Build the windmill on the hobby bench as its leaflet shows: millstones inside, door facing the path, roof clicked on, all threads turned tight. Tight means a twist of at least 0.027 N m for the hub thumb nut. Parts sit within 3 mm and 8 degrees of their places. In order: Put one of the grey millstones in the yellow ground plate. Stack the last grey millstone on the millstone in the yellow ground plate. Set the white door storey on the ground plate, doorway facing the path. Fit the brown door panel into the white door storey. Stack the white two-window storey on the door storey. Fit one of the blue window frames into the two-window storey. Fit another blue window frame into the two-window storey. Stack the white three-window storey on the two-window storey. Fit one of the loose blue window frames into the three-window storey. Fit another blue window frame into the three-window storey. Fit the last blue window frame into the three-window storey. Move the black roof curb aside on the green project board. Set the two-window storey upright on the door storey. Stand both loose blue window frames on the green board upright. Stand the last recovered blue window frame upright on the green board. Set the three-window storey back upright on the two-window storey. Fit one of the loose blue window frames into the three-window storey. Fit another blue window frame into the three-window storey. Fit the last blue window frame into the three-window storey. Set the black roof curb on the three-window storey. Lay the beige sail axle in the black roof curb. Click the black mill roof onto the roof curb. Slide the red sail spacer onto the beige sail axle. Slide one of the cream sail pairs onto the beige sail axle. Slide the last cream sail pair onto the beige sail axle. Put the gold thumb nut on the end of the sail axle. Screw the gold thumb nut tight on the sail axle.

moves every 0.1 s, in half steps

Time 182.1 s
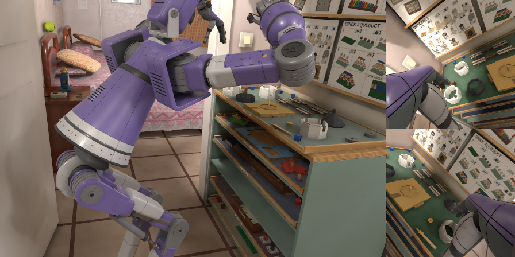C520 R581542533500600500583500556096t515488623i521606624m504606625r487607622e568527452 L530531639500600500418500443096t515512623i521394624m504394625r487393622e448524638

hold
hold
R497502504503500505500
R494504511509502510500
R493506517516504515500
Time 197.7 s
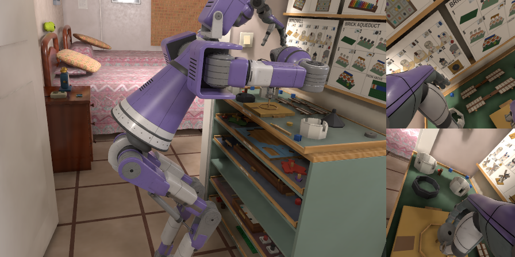C520 R597586609500600501523499597035t515521624i524571625m506571625r490542556e603545511 L602531643500600500405500470096t515512623i521394624m504394625r487393622e524524666

hold
R500508500498500498500
R500514500
R498514502498500498500
R500508502
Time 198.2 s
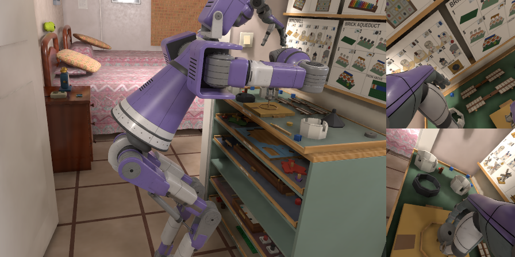C520 R597588609501600500523500597035t515521624i524571625m506571625r490542556e603546512 L602531643500600500405500470096t515512623i521394624m504394625r487393622e524524666

R500508500
R500508500
hold
hold
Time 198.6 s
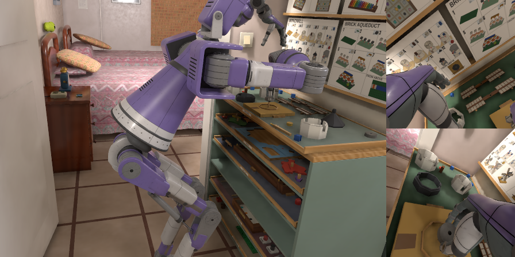C520 R597589609502600500523500597035t515521624i524571625m506571625r490542556e603547512 L602531643500600500405500470096t515512623i521394624m504394625r487393622e524524666

hold
R500512500
R500524500
R500530500498500500500
R500530500
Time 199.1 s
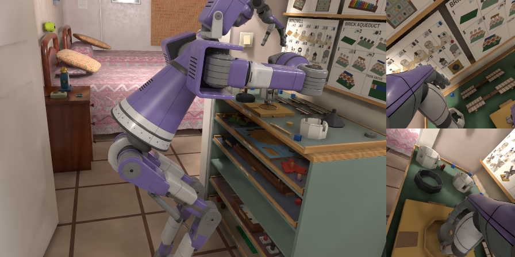C520 R597593609501600499523500597035t515521624i524571625m506571625r490542556e603549512 L602531643500600500405500470096t515512623i521394624m504394625r487393622e524524666

R500526500
R500522500
R500512500
hold
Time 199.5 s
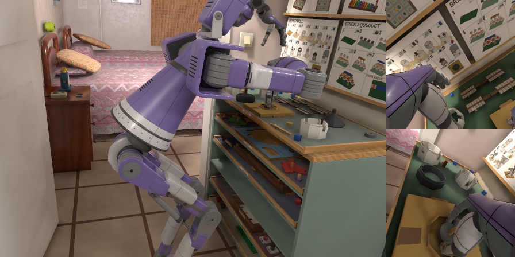C520 R597598609502600499523501597035t515521624i524571625m506571625r490542556e603552512 L602531643500600500405500470096t515512623i521394624m504394625r487393622e524524666

hold
Rt501508499i499496500m500496499
Rt500499500i500499500m500499500
Ri500501500m500501500
Rt500499500i500502500m500502500
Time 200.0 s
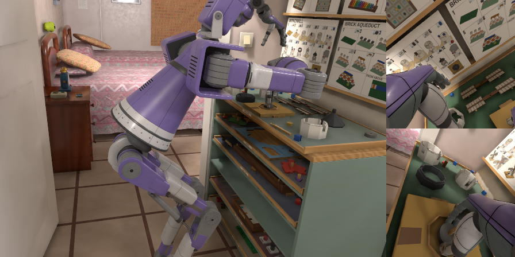C520 R597598609502600499523501597038t515518625i524571625m506571625r490542556e603552512 L602531643500600500405500470096t515512623i521394624m504394625r487393622e524524666

Rt500499500i500503500m500503500
R502498500t500498500i500504500m500503500
R502480500t500492500i500511500m500509500r500499504
R502460498500504500500t500492500i500512500m500510500r500499505
